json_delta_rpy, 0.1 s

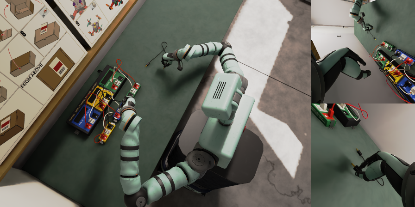R 480 -268 51, 1 0 -100, 100 4 1, 1, tips 16 30 104, 17 49 105, 5 37 53. L 515 160 292, 64 0 -77, 0 100 0, 10, tips 12 -24 104, 12 -56 106, 6 -37 62. Base. Camera 262 490 1333, 11 -36 -93, -88 -47 8

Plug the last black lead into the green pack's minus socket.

{"right": {"position": {"x": -3.2, "y": -0.9, "z": -5.2}, "rotation": {"roll": -0.3, "pitch": 0.0, "yaw": -0.9}, "grip": 0.00}, "left": {"grip": 0.12}}
